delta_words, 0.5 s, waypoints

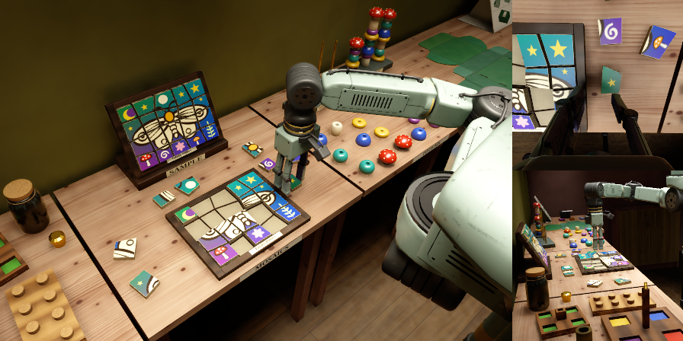R 104 680 695, 0 100 0, 77 0 64, 45. Base. Camera 1418, 2 69 73, 100 -3 0

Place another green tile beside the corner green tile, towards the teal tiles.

R right 5 down 4 away 33 cw 3 B500500500
